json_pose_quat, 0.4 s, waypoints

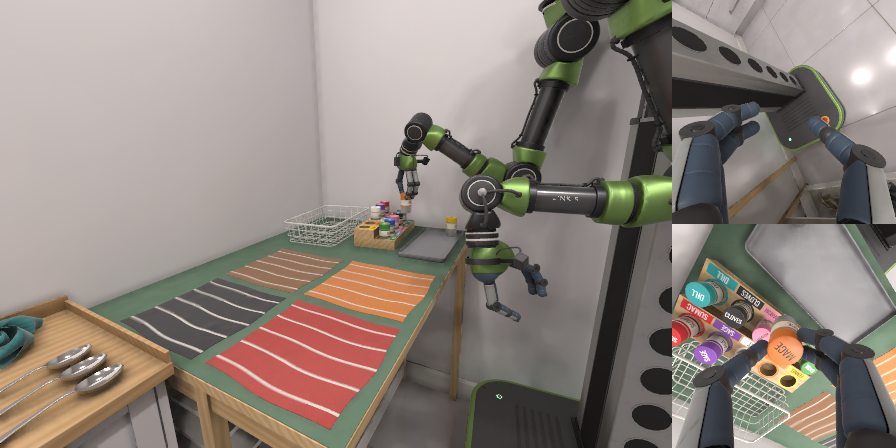R 503 -183 948, 0 0 -100, -71 71 0, 30, tips 0 -24 145, 12 22 146, -12 23 147. L 148 239 808, -60 -22 -77, 51 64 -58, 53, tips 0 35 146, 12 -34 146, -12 -34 146. Base. Camera 217 912 1127, 45 -86 -25, -89 -45 -4
{"right": {"position": [0.503, -0.183, 0.948], "rotation": [0.001, 0.382, -0.924, -0.001], "gripper": 0.030, "thumb": [0.000, -0.024, 0.145], "index": [0.012, 0.022, 0.146], "middle": [-0.012, 0.023, 0.147]}, "left": {"position": [0.148, 0.239, 0.808], "rotation": [0.249, -0.360, -0.870, 0.228], "gripper": 0.053, "thumb": [0.000, 0.035, 0.146], "index": [0.012, -0.034, 0.146], "middle": [-0.012, -0.034, 0.146]}, "base": [0.000, 0.000, 0.000]}

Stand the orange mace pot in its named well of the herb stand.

{"right": {"position": [0.615, -0.138, 0.940], "rotation": [-0.002, 0.382, -0.924, -0.001], "gripper": 0.015, "thumb": [0.000, -0.014, 0.143], "index": [0.012, 0.014, 0.144], "middle": [-0.012, 0.013, 0.144]}, "left": {"index": [0.012, -0.035, 0.146], "middle": [-0.012, -0.035, 0.146]}}
